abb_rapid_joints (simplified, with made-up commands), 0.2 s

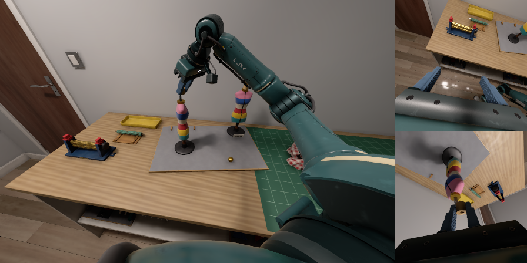R joints 84 44 -51 94 -105 95 19, 565 -217 347, 49 21 -84, -41 91 -1, 22. L joints 132 93 -109 100 -71 78 -24, 442 446 313, 52 -35 -78, -56 -83 1, 92. Torso joints 404. Base. Head -28 38. Camera 106 -40 525, 70 -37 -61, -47 -89 0
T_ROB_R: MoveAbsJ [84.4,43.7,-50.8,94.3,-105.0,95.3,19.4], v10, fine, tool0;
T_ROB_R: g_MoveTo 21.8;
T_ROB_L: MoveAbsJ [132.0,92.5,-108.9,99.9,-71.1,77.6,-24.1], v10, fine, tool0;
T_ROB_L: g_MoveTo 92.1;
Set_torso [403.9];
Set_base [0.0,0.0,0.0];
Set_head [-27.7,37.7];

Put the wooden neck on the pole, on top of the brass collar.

T_ROB_R: MoveAbsJ [84.7,42.5,-51.5,91.4,-106.0,94.6,18.2], v60, fine, tool0;
T_ROB_R: g_MoveTo 15.9;
T_ROB_L: MoveAbsJ [131.9,92.4,-109.0,99.8,-71.1,77.5,-24.2], v10, fine, tool0;
Set_base [0.0,-0.1,0.0];
